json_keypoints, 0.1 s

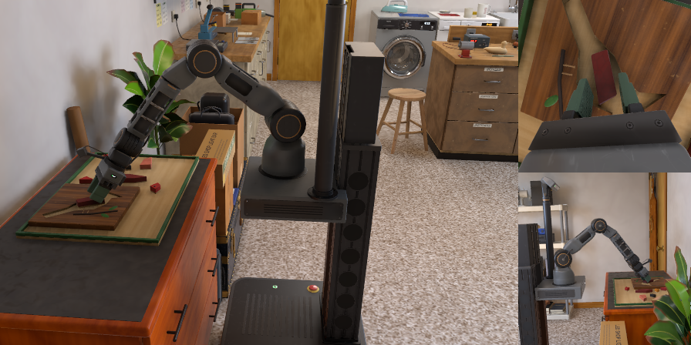R 624 162 53, 53 28 -80, 47 -88 0, 41. Base. Camera 47 1514 755, 5 -91 -41, -100 -7 1
{"arm": {"points": [560.0, 128.4, 149.0, 609.2, 189.3, 53.0, 638.2, 135.4, 53.2]}, "base": [0.0, 0.0, 0.000]}

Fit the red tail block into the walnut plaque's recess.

{"arm": {"points": [560.0, 128.5, 149.9, 613.0, 182.3, 54.0, 634.4, 142.5, 54.1]}}
